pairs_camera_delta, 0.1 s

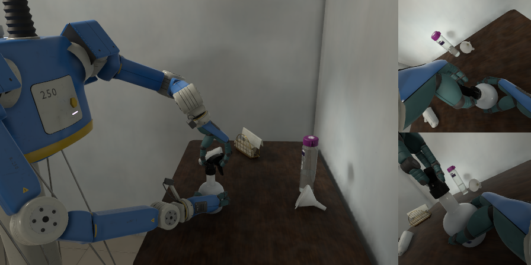R 41 207 1054, 19 -6 98, 98 3 -19, 75, tips 16 2 126, 21 94 127, 5 90 126. L 46 94 1012, -13 94 30, -97 -6 -25, 45, tips 15 -16 125, 21 -76 125, 4 -76 125. Camera 612, -4 -94 -35

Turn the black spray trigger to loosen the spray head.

R: position x=-1 y=+2 z=+1 rotation rx=-0.2 ry=+0.2 rz=-0.1 grip=-15 thumb thumb_x=+0 thumb_y=+45 thumb_z=-4 index index_x=+0 index_y=-23 index_z=+1 middle middle_x=+0 middle_y=-18 middle_z=-2 | L: position x=+1 y=-1 z=+2 rotation rx=+0.1 ry=-9.1 rz=-3.9 grip=-15 thumb thumb_x=+2 thumb_y=-4 thumb_z=-1 index index_x=+0 index_y=+0 index_z=+0 middle middle_x=+0 middle_y=+0 middle_z=+1
